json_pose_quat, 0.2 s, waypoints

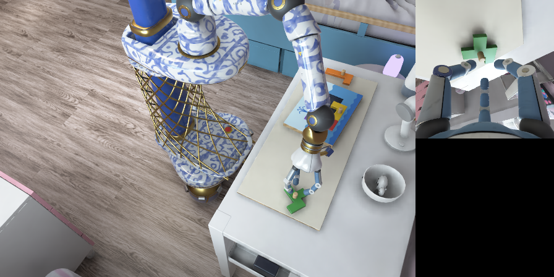R 606 -252 766, 6 -41 -91, 54 -76 38, 39, tips 0 -26 147, 24 14 146, -24 14 147. Base. Camera 720 -752 1729, -39 43 -81, 82 57 -10
{"arm": {"position": [0.606, -0.252, 0.766], "rotation": [0.210, 0.936, 0.280, -0.031], "gripper": 0.039, "thumb": [0.000, -0.026, 0.147], "index": [0.024, 0.014, 0.146], "middle": [-0.024, 0.014, 0.147]}, "base": [0.000, 0.000, 0.000]}

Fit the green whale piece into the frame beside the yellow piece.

{"arm": {"position": [0.608, -0.257, 0.751], "rotation": [0.098, 0.952, 0.289, -0.016], "gripper": 0.031, "thumb": [0.000, -0.021, 0.147], "index": [0.022, 0.013, 0.146], "middle": [-0.020, 0.012, 0.147]}}
